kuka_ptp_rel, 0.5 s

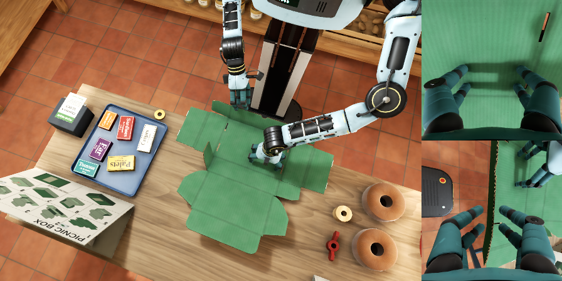R joints -42 10 -19 134 6 -60 10, 286 -92 950, 42 33 -84, 88 5 47, 25, tips 19 -21 131, 19 20 131, -19 20 131, -19 -21 131. L joints 63 15 -105 72 69 -62 -25, 441 54 876, 0 0 -100, 0 100 0, 80, tips 18 49 131, 19 -48 131, -19 -48 131, -19 48 131. Torso joints 889. Base. Camera 797 9 1960, -31 -15 -94, -35 94 -3

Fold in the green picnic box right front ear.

R: PTP_REL {A1 -1.37, A2 32.99, A3 4.82, A4 -4.49, A5 37.81, A6 20.46, A7 -29.68}
R: GRIP(25.3)
L: PTP_REL {A1 0.00, A2 0.05, A3 0.00, A4 0.04, A5 0.00, A6 0.02, A7 -0.01}
L: GRIP(78.5)
